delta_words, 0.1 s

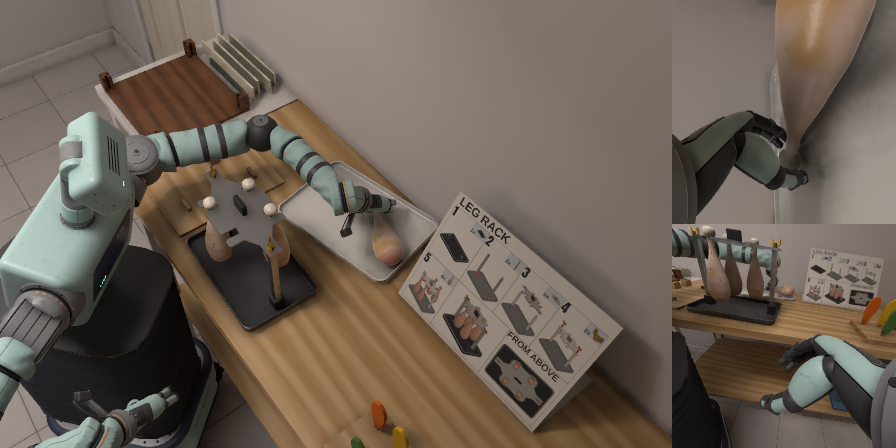R -372 1192 534, -22 80 56, 93 0 36, 46, tips 12 10 105, 18 68 105, 4 69 105. L 97 1239 1070, -8 85 52, -99 0 -16, 46, tips 13 -10 105, 18 -68 105, 3 -69 105. Base. Camera 1262, 0 77 64, 100 0 0

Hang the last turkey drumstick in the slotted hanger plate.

R right 0t500499500i500500500m500500500 L left 1 up 1 away 2 tipnear 2 open 1t500500500i499499500m500500500 B500500500
